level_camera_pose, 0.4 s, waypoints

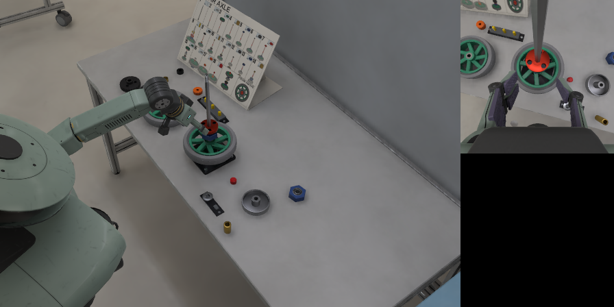R -115 1138 1130, 33 86 38, 76 0 -66, 72. Base. Camera 1334, 0 75 66, 100 0 0
R471784533533586538576500434072 B500500500

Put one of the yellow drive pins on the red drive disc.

R471784533533587538576500434072 B508518500
